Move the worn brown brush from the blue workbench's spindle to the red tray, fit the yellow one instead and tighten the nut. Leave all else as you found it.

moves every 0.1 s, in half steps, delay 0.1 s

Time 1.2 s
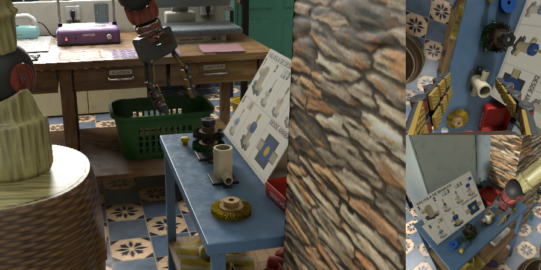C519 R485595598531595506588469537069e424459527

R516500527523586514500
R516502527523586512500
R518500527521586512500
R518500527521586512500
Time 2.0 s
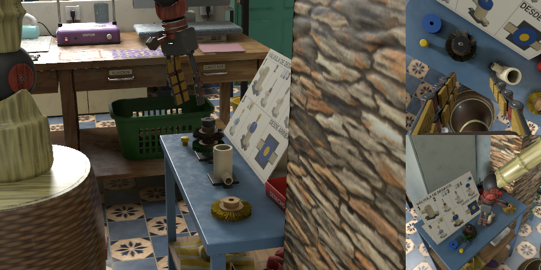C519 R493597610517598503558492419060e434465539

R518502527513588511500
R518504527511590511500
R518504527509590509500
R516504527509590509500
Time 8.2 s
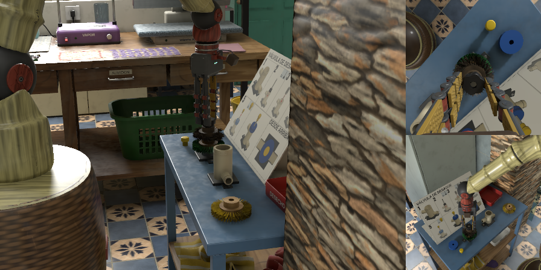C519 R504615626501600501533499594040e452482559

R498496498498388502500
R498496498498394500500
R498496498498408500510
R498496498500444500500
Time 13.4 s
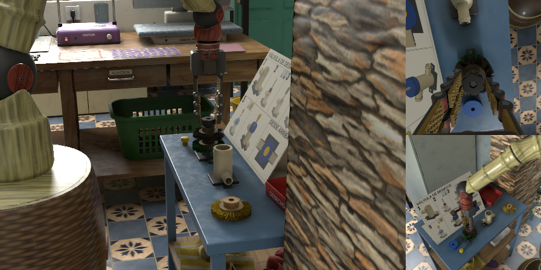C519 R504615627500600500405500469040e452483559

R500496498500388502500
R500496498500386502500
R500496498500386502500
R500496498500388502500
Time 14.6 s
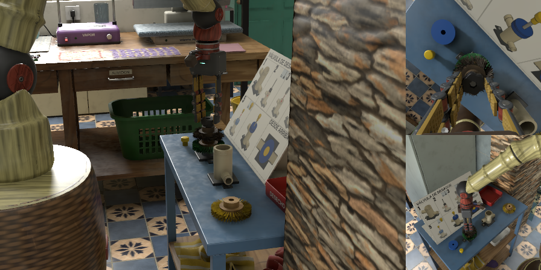C519 R504615626501600499594499467040e452482559

R498496498500386502500
R498496498500386502500
R498496498500388502500
R498498498500388502500
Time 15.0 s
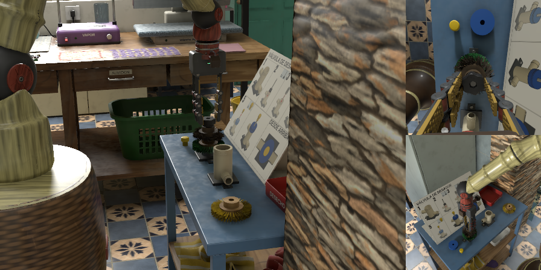C519 R504615626501600500588499548040e452482559

R498498498500386502500
R498498498500386502500
R498498498498388502500
R498498498498388502500
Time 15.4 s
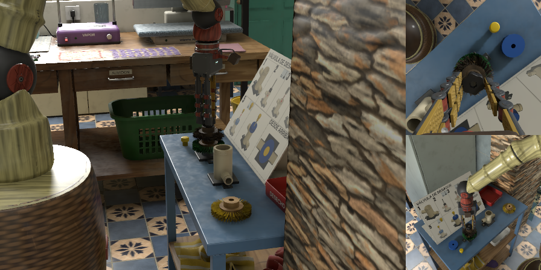C519 R504615627501600501524499597040e452482559

R498498498498388502500
R498498498500392500500
R498498498500404500510
R498498498500440500500
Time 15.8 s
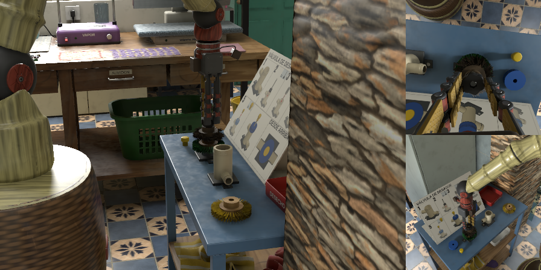C519 R504615627500600500449500586040e453482559

hold
hold
hold
R498496496500500500500
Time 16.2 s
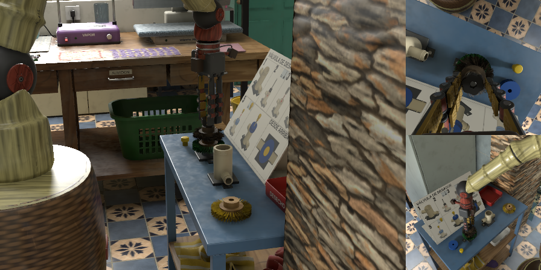C519 R504615627500600500441500581048e453482560

hold
hold
hold
hold
R500496498500540498500
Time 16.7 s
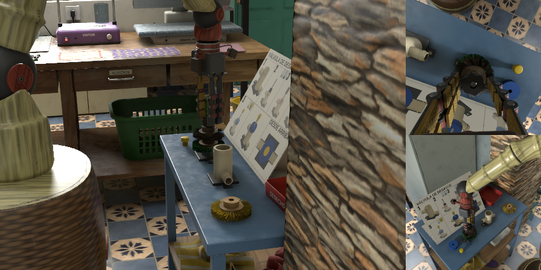C519 R504615626500600500441500581050e453482559

R500496498500582498500
R498496498500604500500
R498496498500610500500
R498496498500612498500
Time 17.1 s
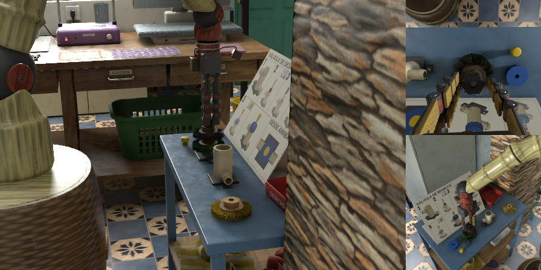C519 R504615627500600500495500600050e453482559

R498496498500614498500
R498496498500614500500
R498496498500614500500
R500496496500612498500
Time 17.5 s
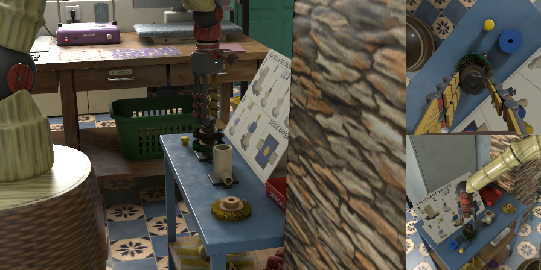C519 R504615627500600500571500570050e453482559

R498496496500612498500
R498496498500612500500
R498496498500614500500
R500496498500614500500
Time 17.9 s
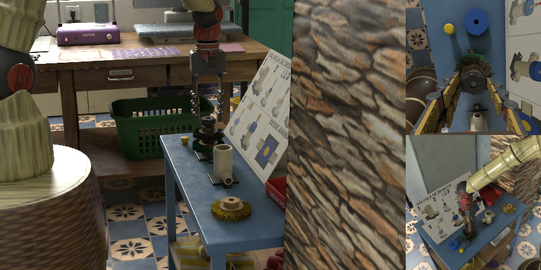C519 R504615627500600500600500495050e453482559

R498496498500612500500
R498496496500612500500
R498496496500614498500
R498496498500614498500
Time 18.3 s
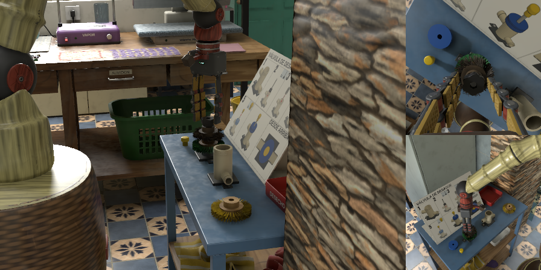C519 R504615627500600500564500423050e452482559

R498496498500612500500
R498496498500612500500
R500496498500614500500
R498496498500614500500
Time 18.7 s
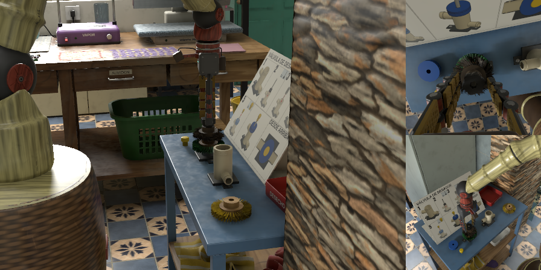C519 R504615627500600500486500401050e453482560

R498496496500612500500
R498496496500612498500
R498496498500614498500
R498496498500614500500
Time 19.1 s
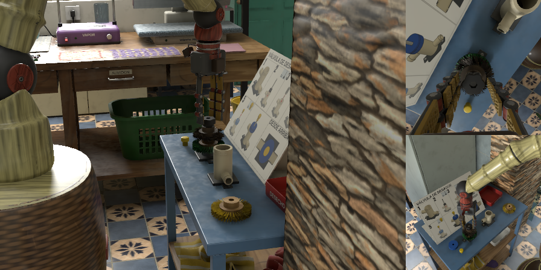C519 R504615627500600500417500444050e453482559

R498496498500612500482
R500496498500606498500
R498496498500594498500
R498496496500560500500
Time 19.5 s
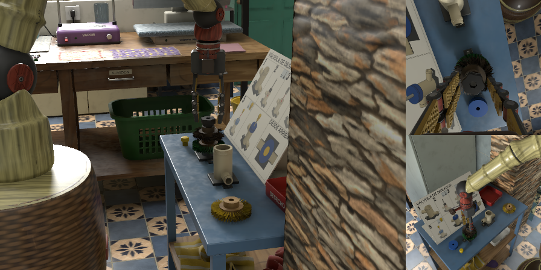C519 R504615627500600500402500520050e453482559

hold
hold
R498496498500500500485
hold
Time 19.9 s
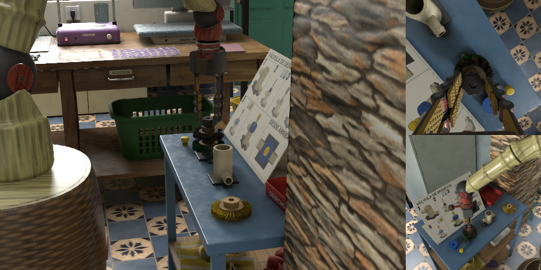C519 R504615626499600500407499537041e453482559

hold
hold
R500496498500492500500
R500496498502458500500
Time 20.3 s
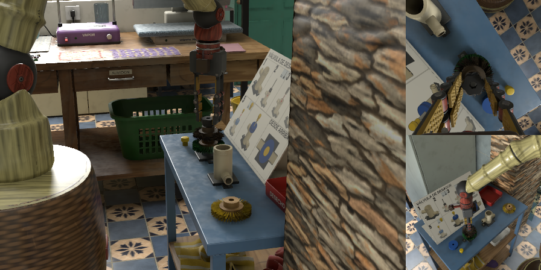C519 R504615626499600500407500537040e453482559

R498496498502422500500
R498496498502400500500
R498496498500390500500
R498496498500388500500
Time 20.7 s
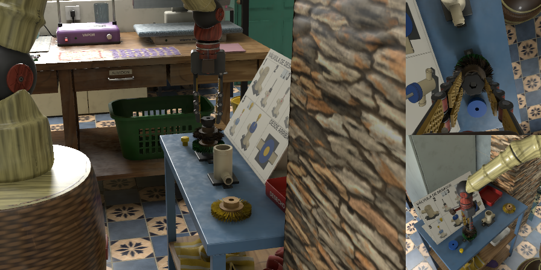C519 R504615626500600500402500480040e453482560

R498496498502386502500
R498496498502386502500
R498496498500388502500
R498496498500388500500
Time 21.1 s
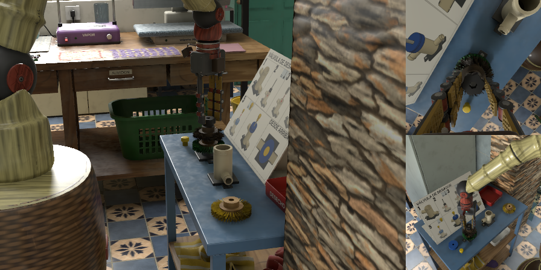C519 R504615626500600500449500414040e453482559

R498496498500386502500
R498496498500386502500
R498496498500386502500
R498496498500386500500
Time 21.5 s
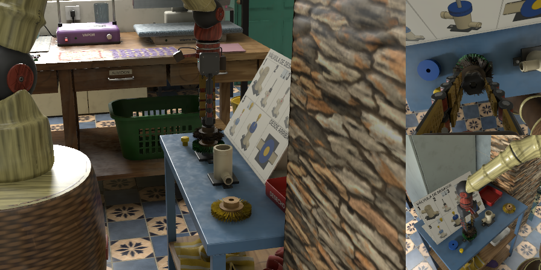C519 R504615626500600500529500404040e453482560

R498496498500388500500
R498496498500388502500
R498496498500386502500
R498496498500386502500
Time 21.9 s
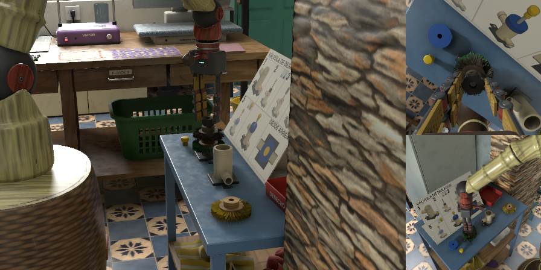C519 R504615627501600499590499457040e452482560

R498496498500386502500
R498496498500386502500
R498496498500388502500
R498496498500388502500
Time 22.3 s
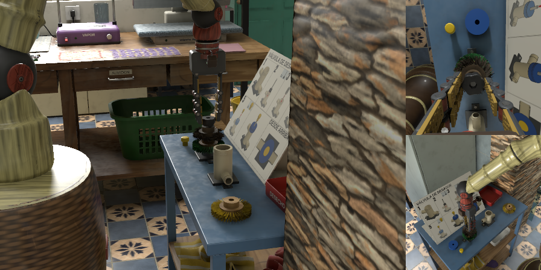C519 R504614627501600500592499539040e452482559

R498498498500386502500
R498498498498386502500
R498498498498388502500
R498498498498388502500
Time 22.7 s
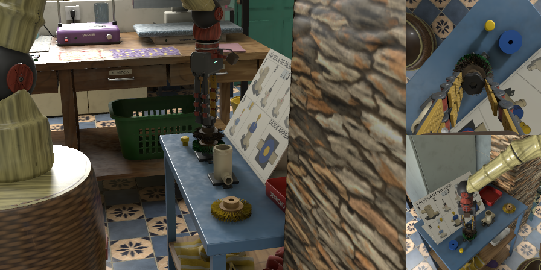C519 R504614627501600501534499594040e452482559

R500498498498388500500
R500498498500392500500
R500498498500404500510
R500498498500440500500
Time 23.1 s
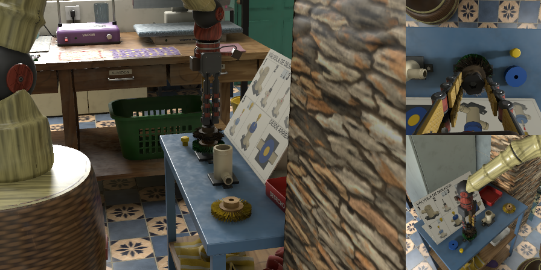C519 R504614627499600500456499590040e453482559

Re498514502
R498498498500496498500
hold
hold
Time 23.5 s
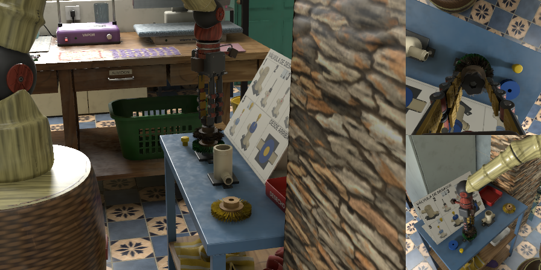C519 R504615627500600500441500580049e452482559

hold
hold
R500496498500540500500
R500496498500582500500
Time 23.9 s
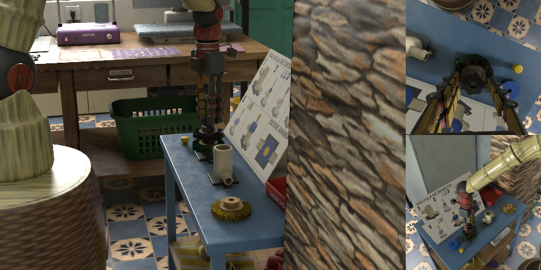C519 R504615627500600500450500586050e452482559

R498496498500604500500
R498496496500610500500
R498496496500612498500
R500496498500614498500
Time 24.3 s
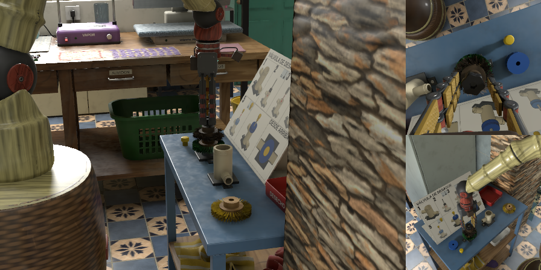C519 R504615627500600500526500597050e452482559

R498496498500614500500
R498496498500612500500
R498496498500612498500
R498496498500614498500
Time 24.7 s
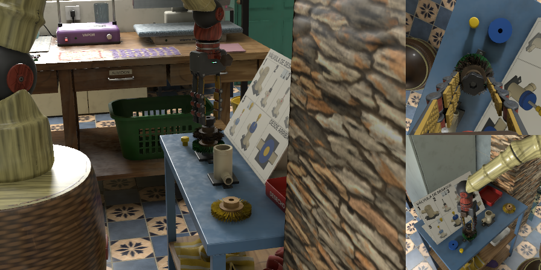C519 R504614627500600500589500546050e452482559

R498496496500614500500
R500496496500612500500
R500496498500612500500
R498496498500614500500
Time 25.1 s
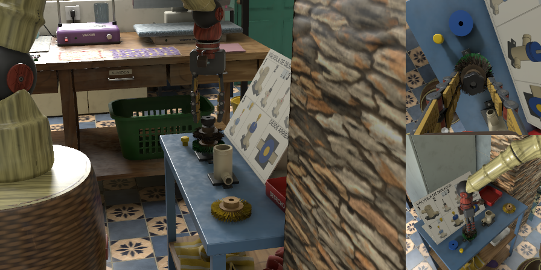C519 R504614627500600500594500465050e452482559

R498496498500614500500
R498496496500612500500
R498496496500612498500
R498496498500614498500
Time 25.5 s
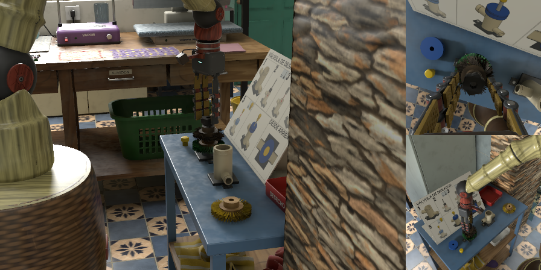C519 R504615626500600500537500407050e452482559

R498496498500614500500
R498496498500612500500
R500496498500612500500
R498496498500612500500
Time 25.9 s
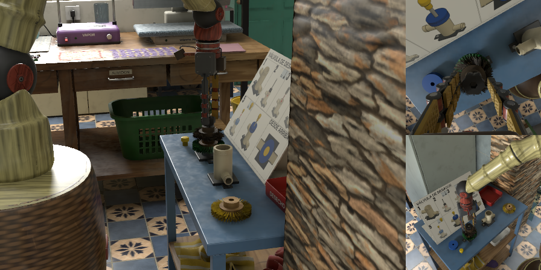C519 R504615627500600500457500410050e453482559

R498496496500614500500
R498496496500614498500
R498496498500612498500
R498496498500612500482
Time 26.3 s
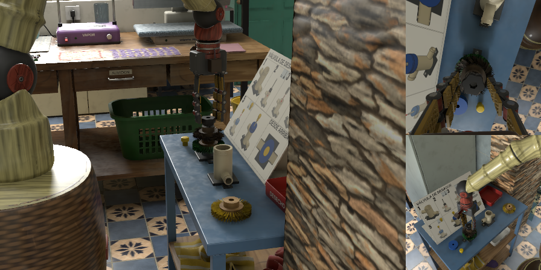C519 R504615627500600500404500471050e452482559

R498496498500608500500
R500496498500594498500
R498496498500558498500
hold
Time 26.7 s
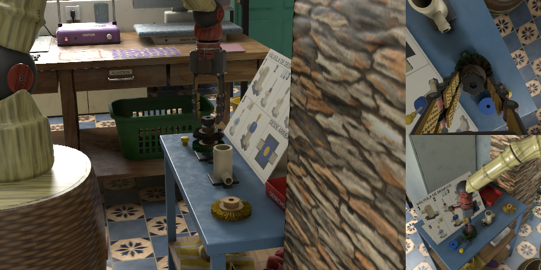C519 R504615627500600500406500535048e452482559

hold
R500496498500500500487
hold
hold
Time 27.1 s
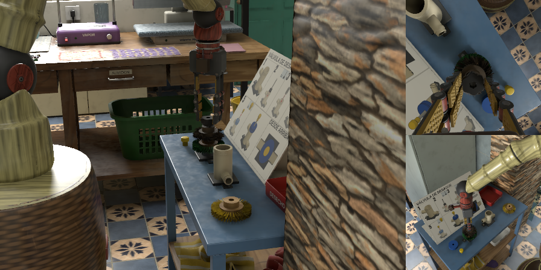C519 R504614627500600500407500537040e452482559

hold
R498496498500492500500
R498496498500460500500
R498496498502422500500
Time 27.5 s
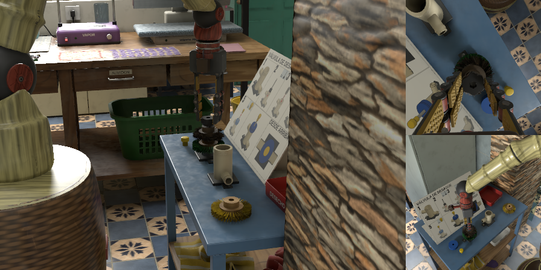C519 R504614627500600500403500525040e452482559

R500496498502398500500
R500496498500390502500
R500496498500388502500
R500496498500388502500
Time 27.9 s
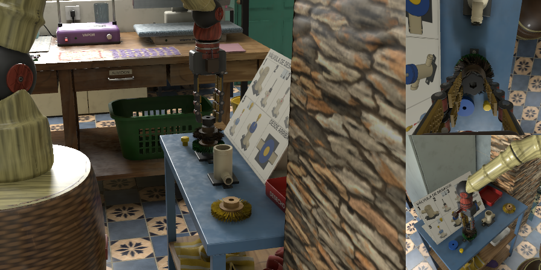C519 R504614627500600500413500450040e452482559

R500496498500386502500
R500496498500386502500
R500496498500388502500
R500496498500388502500
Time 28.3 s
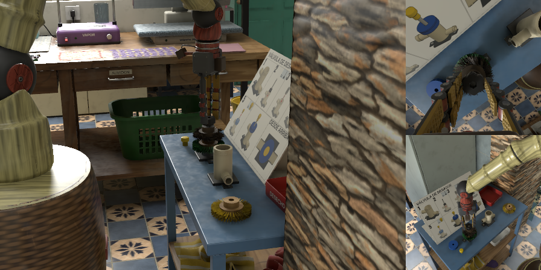C519 R504614626500600500479500402040e452482559

R500496498500386502500
R500496500500386500500
R498496500500386500500
R498496500500386500500
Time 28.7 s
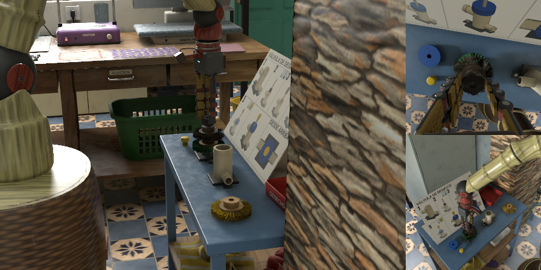C519 R504614626500600500558500419040e452482559

R498496500500388500500
R498496500500388500500
R498496498500386502500
R498496498500386502500
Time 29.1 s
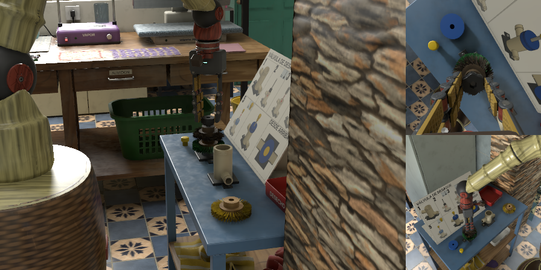C519 R504614626500600500599500488040e452482559

R498496498500386502500
R498496498500388502500
R498496498500388502500
R498496498500386502500
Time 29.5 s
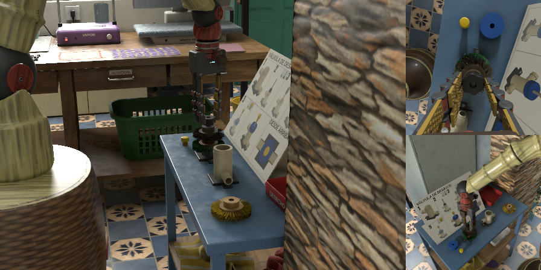C519 R504614627501600500576499565040e452482559

R498496498500386502500
R498496498500386502500
R498496498500388502500
R498496498500388500500
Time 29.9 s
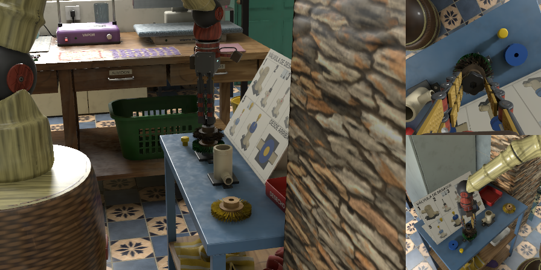C519 R504614627500600501503499600040e452482559

R498496498500392500500
R498496498500404500510
R498496498500440500500
hold
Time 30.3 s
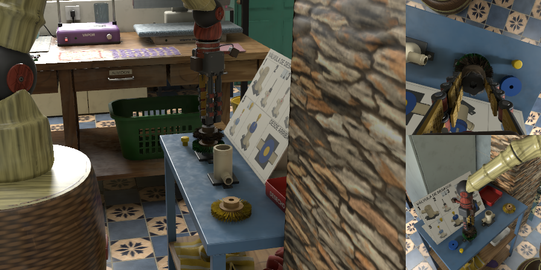C519 R504614627500600500441500581040e452482559

hold
hold
hold
hold
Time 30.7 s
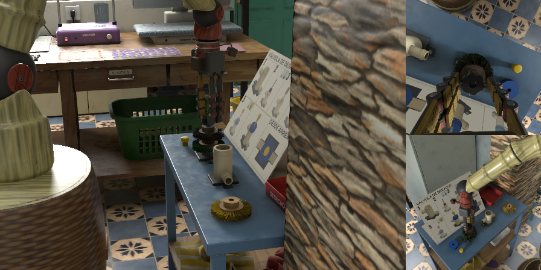C519 R504614627500600500441500580050e452482559

hold
R498496496500518500500
R498496496500540500500
R498496498500570500500
R500496498500598500500
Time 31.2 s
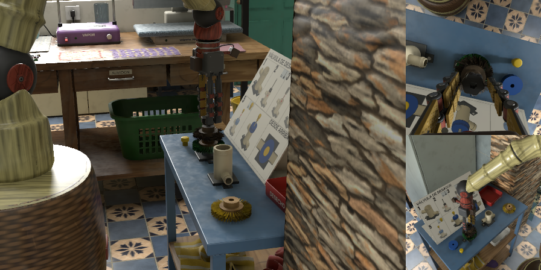C519 R504614627500600500466500594050e452482559

R500496498500610498500
R498498498500612498500
R498496498500614500500
R498496496500614500500
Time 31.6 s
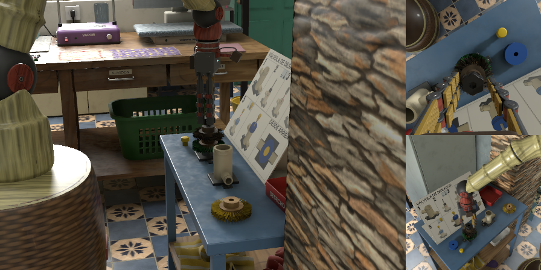C519 R504614627500600500545500589050e452482559

R500496496500612500500
R498496498500612500500
R498496498498614500500
R498496498498614500500
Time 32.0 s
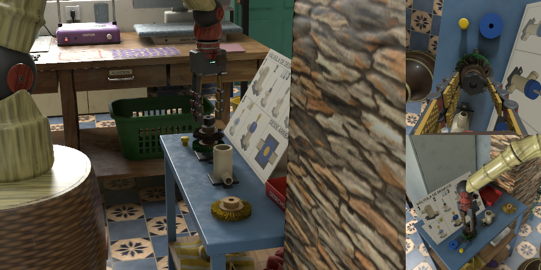C519 R504614627500600500596500526050e452482559

R498498498500612498500
R498496498500612498500
R498496496500614500500
R500496496500614500500
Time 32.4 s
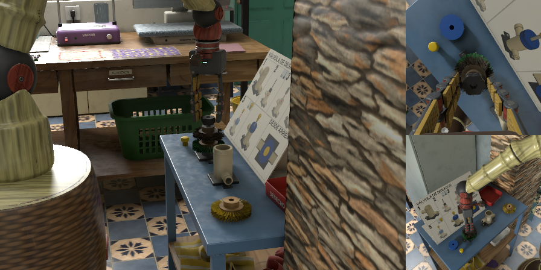C519 R504614627500600500584500446050e452482559

R500496496500612500500
R498496498500612498500
R498496498500614498500
R498496498500614500500
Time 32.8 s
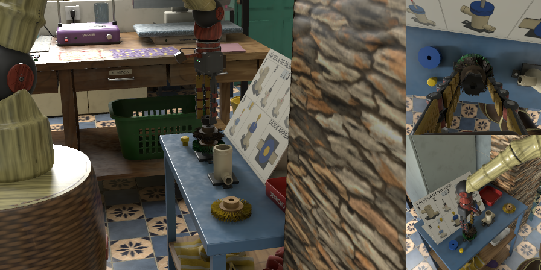C519 R504614627500600500517500401050e452482559

R498496498500612500500
R498496498500612500500
R498496496500614498500
R498496496500614498500
